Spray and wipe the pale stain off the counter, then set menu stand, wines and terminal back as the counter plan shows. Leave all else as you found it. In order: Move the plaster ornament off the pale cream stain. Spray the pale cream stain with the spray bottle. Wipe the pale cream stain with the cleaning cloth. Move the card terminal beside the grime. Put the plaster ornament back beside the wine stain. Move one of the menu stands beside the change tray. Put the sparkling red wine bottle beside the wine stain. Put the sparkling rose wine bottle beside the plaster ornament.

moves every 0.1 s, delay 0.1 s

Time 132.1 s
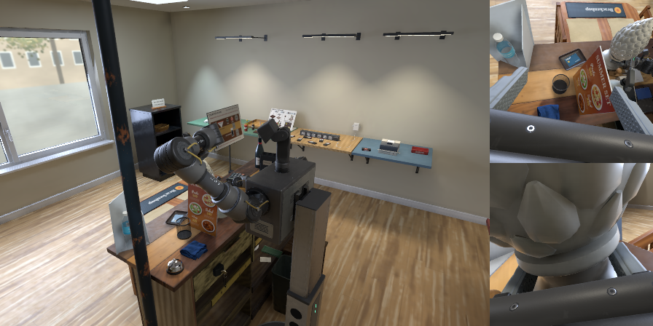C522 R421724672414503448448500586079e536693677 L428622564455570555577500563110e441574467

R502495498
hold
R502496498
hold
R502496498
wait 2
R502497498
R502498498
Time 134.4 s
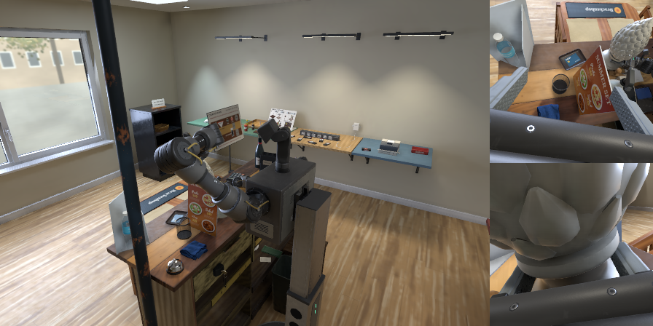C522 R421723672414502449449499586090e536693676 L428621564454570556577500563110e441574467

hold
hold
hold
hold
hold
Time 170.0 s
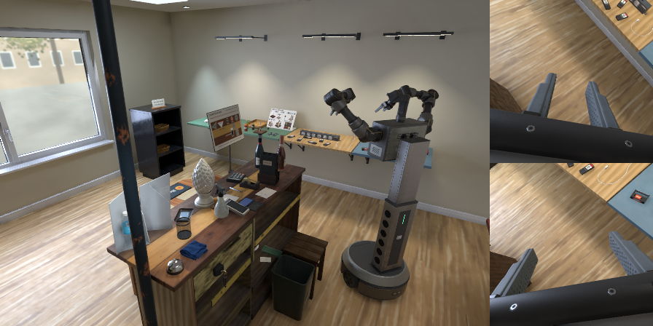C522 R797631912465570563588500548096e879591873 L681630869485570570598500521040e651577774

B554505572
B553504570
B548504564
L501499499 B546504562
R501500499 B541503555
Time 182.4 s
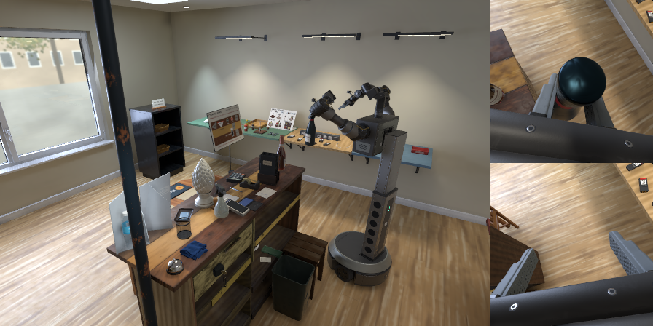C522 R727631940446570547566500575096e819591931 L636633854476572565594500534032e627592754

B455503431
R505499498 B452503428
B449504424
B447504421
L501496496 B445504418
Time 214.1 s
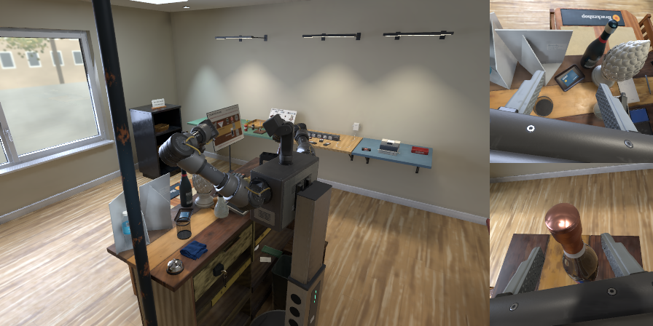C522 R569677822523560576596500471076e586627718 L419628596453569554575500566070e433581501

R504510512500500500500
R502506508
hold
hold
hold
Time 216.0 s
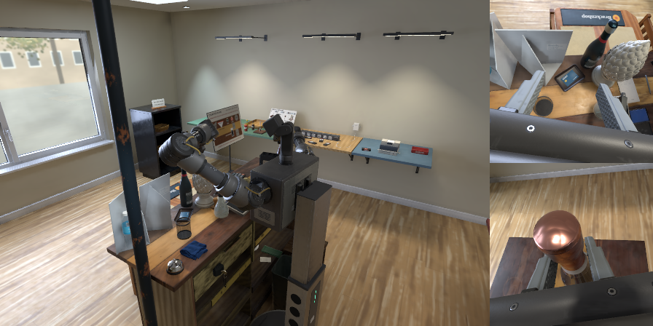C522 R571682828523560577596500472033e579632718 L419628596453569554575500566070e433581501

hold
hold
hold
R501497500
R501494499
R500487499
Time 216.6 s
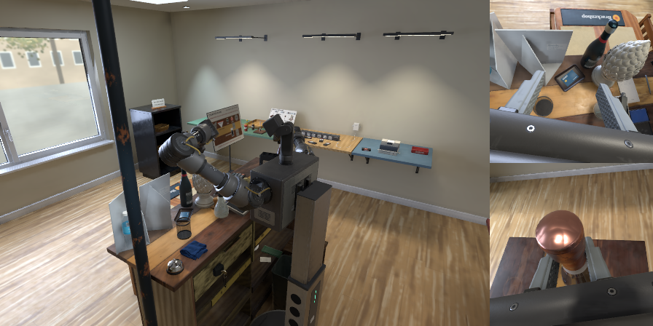C522 R571682828523560576596500472032e579632719 L419628596453570554575500566070e433581501

R497480497500499500500
R489473494501496500500
R480471489502493500500e518487497
R470472483502489500500
R462476480501485501500
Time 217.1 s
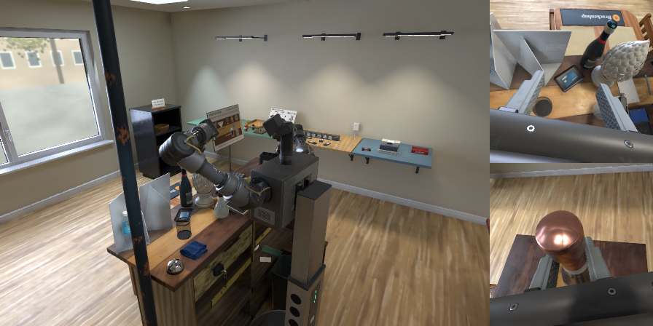C522 R567675827519561577597499477032e582628718 L419628597453570554575500566070e433581501

R454482478501482501500
R449488476500480501500
R445489475501479501500
R445489474501478501500
R445488473501478500500
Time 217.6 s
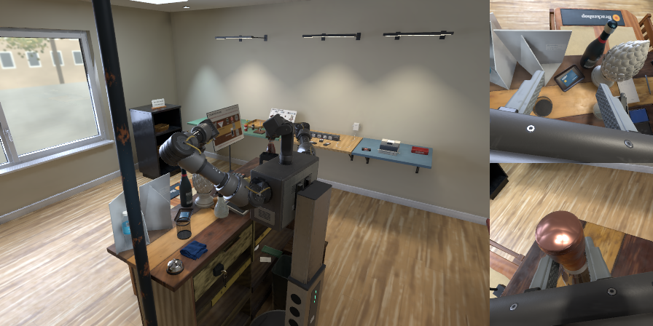C522 R544670817493561579600500508032e591624717 L419628597453570554575500566070e433581501

R446488472501478500500
R445488472501479500500e497495499
R446488472501479501500e495493499
R447489472501478500500e492494500
R447488471501478500500e489497501
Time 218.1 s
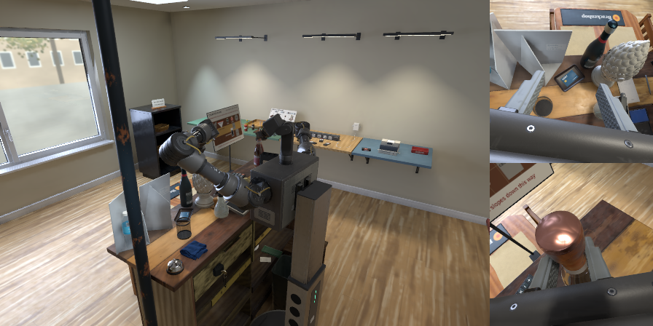C522 R518667805466561572590500543032e591623716 L419628597453570554575500566070e433581501

R447488471501479500500e486496500
R447488470501479501500e484495500
R450489468501479501500e485496500
R451490464501479500500e484496500
R453491460500479500500e485496499
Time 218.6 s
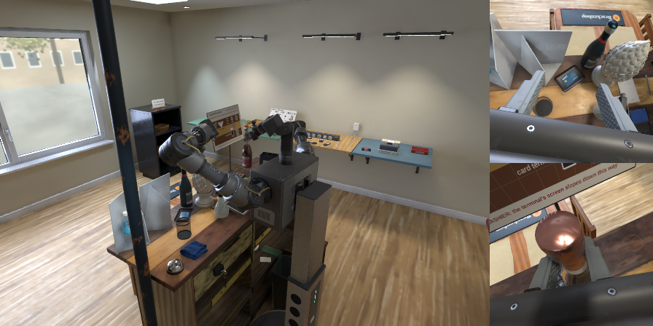C522 R492665791443561555569500572032e584621717 L419628597453570554575500566070e433581501

R456492457501479501500e486497500
R457493452501479501500e488497499
R459494449501480501500e487496499
R459494447500480500500
R460494448500480500500
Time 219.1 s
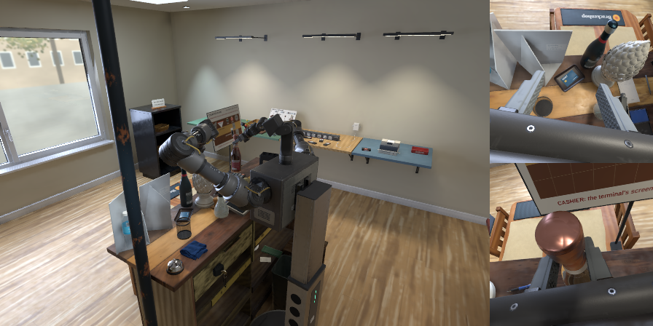C522 R470664770427560532540500592032e577620716 L419628597453570554575500566070e433581501

R459495448501479500500
R460494449501480501500
R461494449501480501500
R462494449500480500500
R461495449500480501500
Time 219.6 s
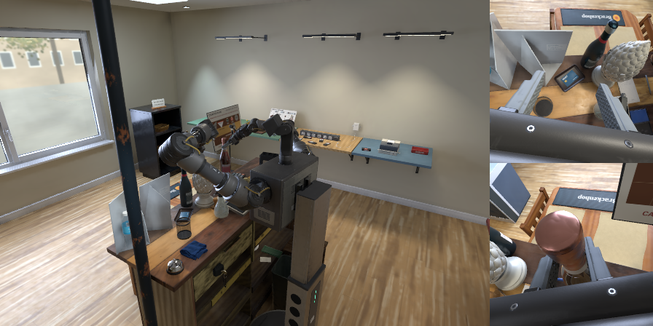C522 R450664745421561505506500600032e565619715 L418629597453570554575500566070e433581501

R461494448501480501500
R461495448501479501500
R463495449501480500500
R465498453501482501500
R469503457501483501500
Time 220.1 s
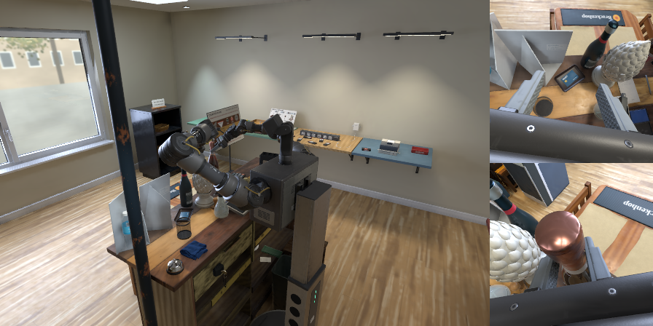C522 R430663721424561477472500596032e546620709 L418629597453570554575500566070e433581501

R476510466500486501500
R483515474500490501500
R491520484501494500500
R497519491
R501514497500499500500
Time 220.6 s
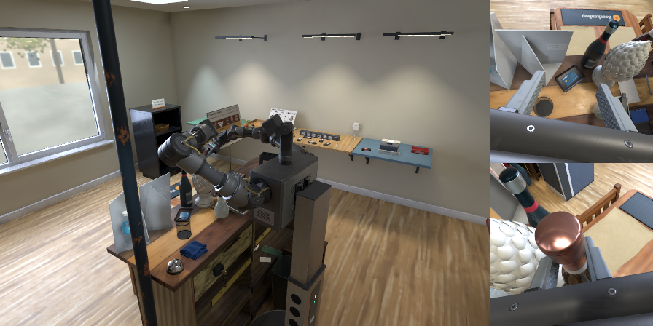C522 R420672707429560464454500589032e531625702 L418629597453570554575500566070e433581501

R503509498
R503502499
hold
hold
hold
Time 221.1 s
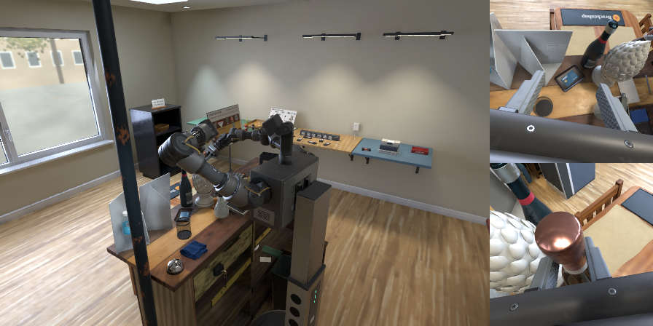C522 R420677707429561463454500589032e530628702 L418629597453570554575500566070e433581501

hold
hold
R502495499500500501500
R503494498
R503493497
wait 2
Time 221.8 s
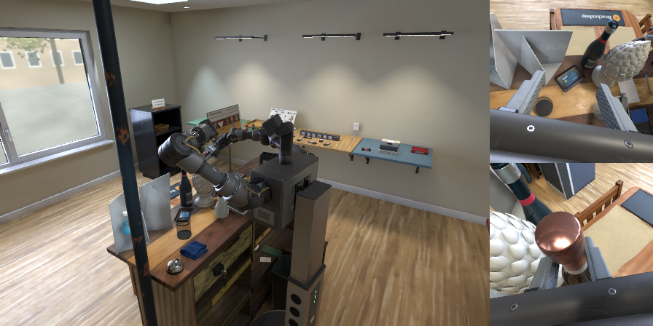C522 R420676707429560463454500589032e530628703 L418629597453570554575500566070e433581501

R503495499
hold
R502496499
R502498499
R502500499
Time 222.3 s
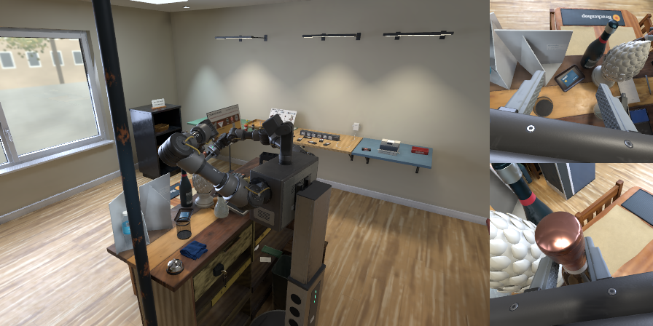C522 R420676707429560463454500589032e531628703 L418629597453570554575500566070e433581501

R502504499500500501500
R502506499
R502508499
R502506500
R502502499
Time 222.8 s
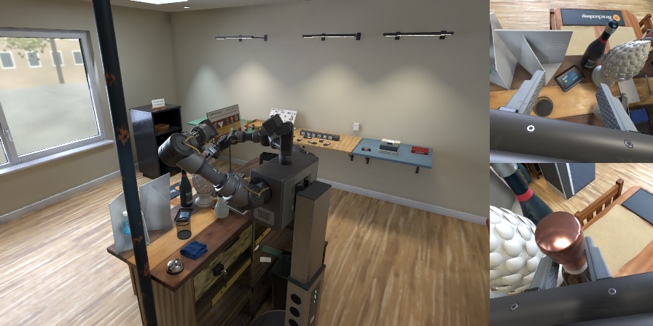C522 R420680707429560463454500589032e530631703 L418629597453570554575500566070e433581501

R502499499
hold
hold
hold
hold
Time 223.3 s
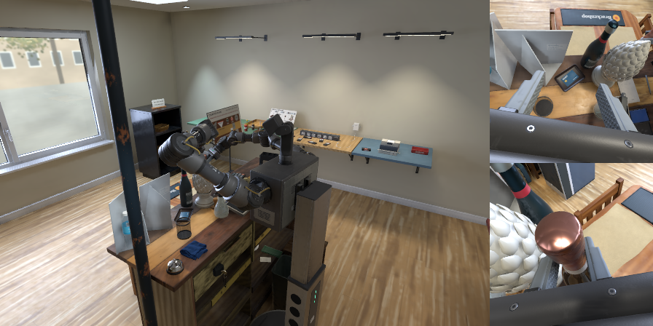C522 R420682707429560463454500589032e530632703 L419628597453570554575500566070e433581501

R502499499
hold
R502500499
R501501499
hold
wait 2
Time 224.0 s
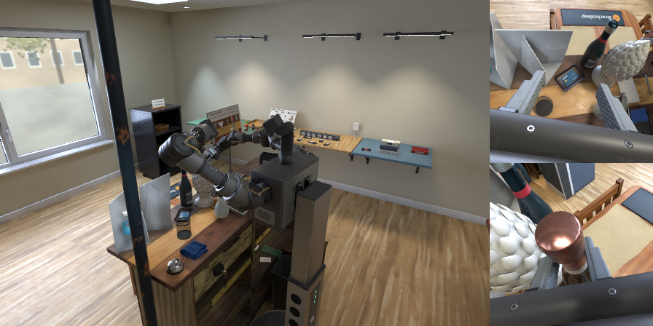C522 R420682707429560463454499589032e530632703 L419628596453569554575500566070e433581501

R501497500
hold
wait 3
R502496499
hold
hold
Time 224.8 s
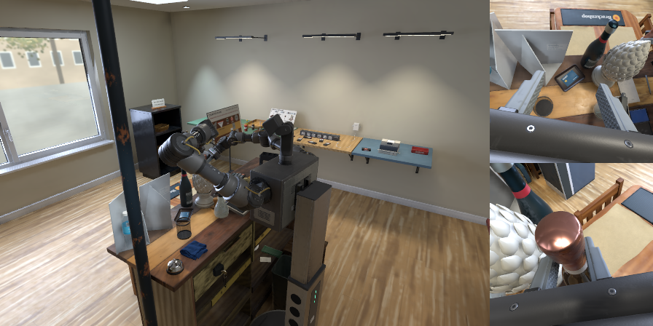C522 R420682707429560463454499589032e530632703 L419628596453570554575500566070e433581501

hold
hold
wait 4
R502499499500500500538
hold
hold
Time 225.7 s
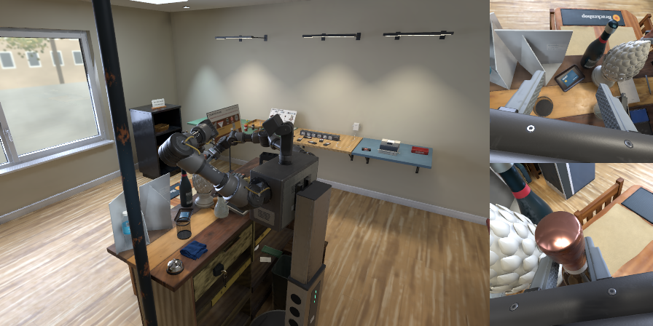C522 R420682707429560463454500589032e530632703 L419628597453570554575500566070e433581501

R502499499
hold
hold
hold
hold
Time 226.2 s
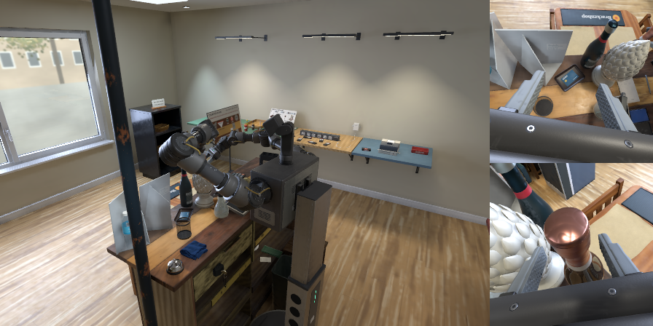C522 R420681707429560463454500589070e530631703 L419628596453569554575500566070e433581501

hold
hold
hold
hold
R499501501
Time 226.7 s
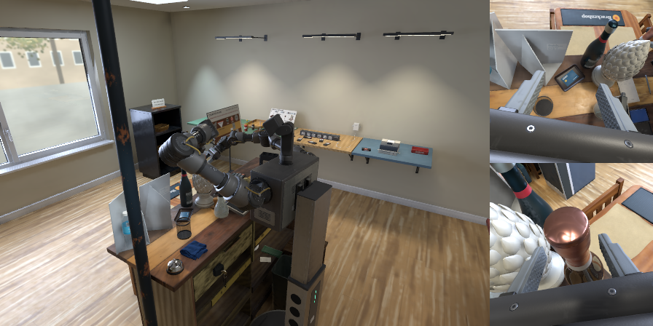C522 R420681707429560463454500589070e530632703 L419628596453569554575500566070e433581501

R498502501
hold
hold
hold
R504499502
R508498504
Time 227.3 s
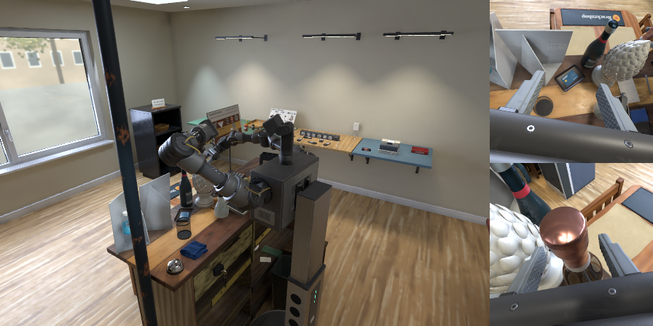C522 R420682707429560463454500589070e529632703 L419628596453569554575500566070e433581501

R515491508
R522483510
R528476512
R531474511501501500500
R532473507501504499500
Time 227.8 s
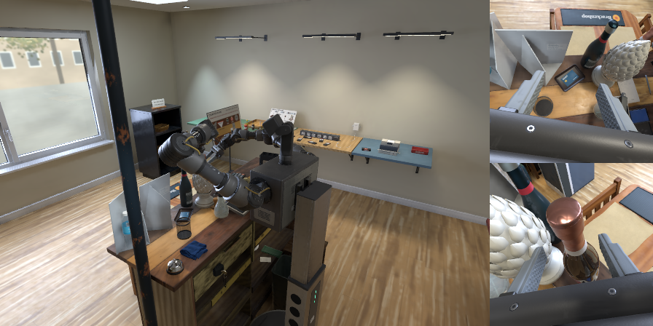C522 R427677711429560464454500589070e538628707 L419628596453570554575500566070e433581501

R532473500500508499500
R532474491500513498500
R533473485500516497540
R534471481500518496500
R535471479499519496500
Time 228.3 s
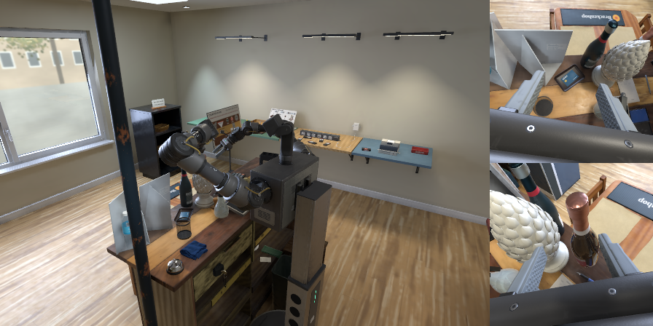C522 R443664710425562476469500595070e558618713 L419628596453570554575500566070e433581501

R536471478499520496500
R536471479500519496500
R536471480500519495500e521467489
R537471480500520495500e517463485
R537471479499520495500
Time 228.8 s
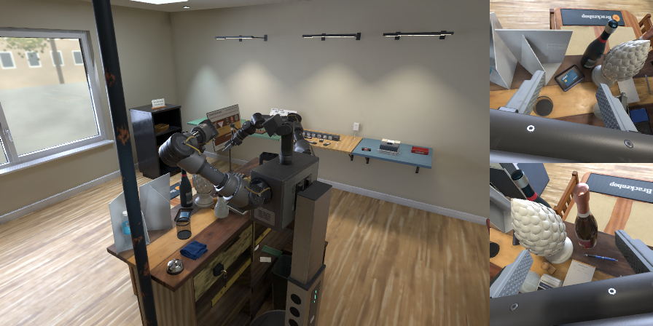C522 R461649700425566501502501600110e574606711 L419628596453570554575500566070e433581501

R536471478500520495500
R532474480500518496500
R528478484500515496500
R521485489499511497500
R513491493499507497500
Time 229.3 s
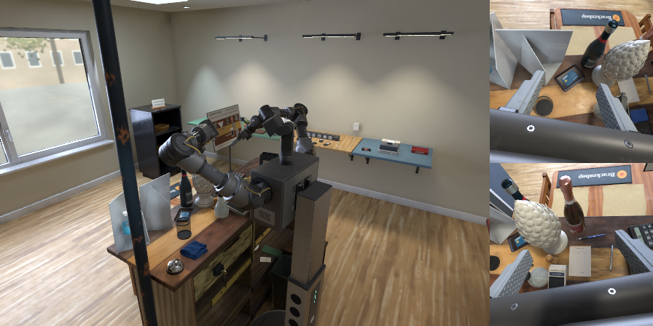C522 R478636691433570523533500594110e579590702 L419628596453569554575500566070e433581501

R506496497
R502499499500501499500
R500500500
hold
hold
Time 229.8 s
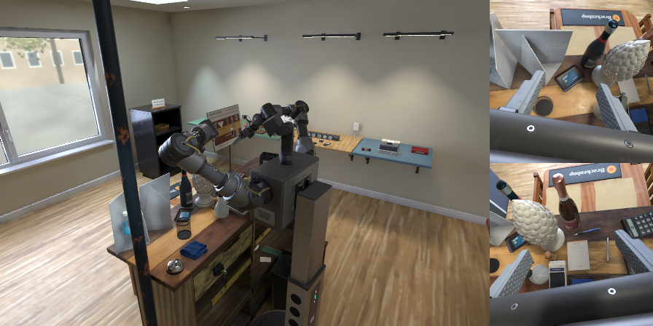C522 R481634689436572527539500592110e579586700 L419628596453569554575500566070e433581501

hold
hold
hold
hold
hold
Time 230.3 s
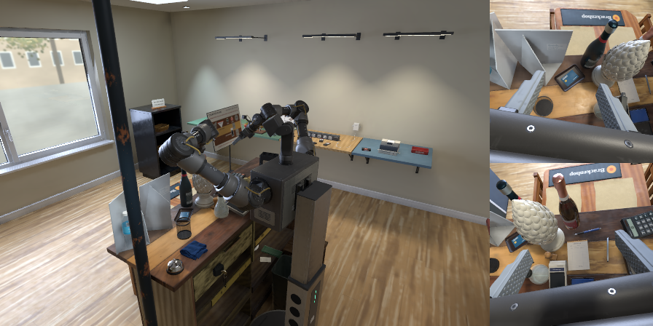C522 R481634689436572527539500592110e579586700 L419628596453569554575500566070e433581501

hold
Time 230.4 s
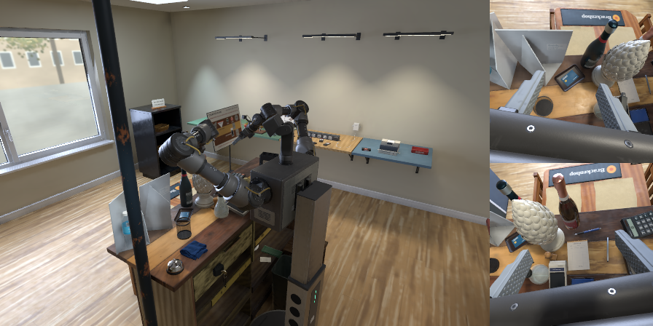C522 R481634689436572527539500592110e579586700 L419628596453569554575500566070e433581501

hold
hold
hold
hold
hold
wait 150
done
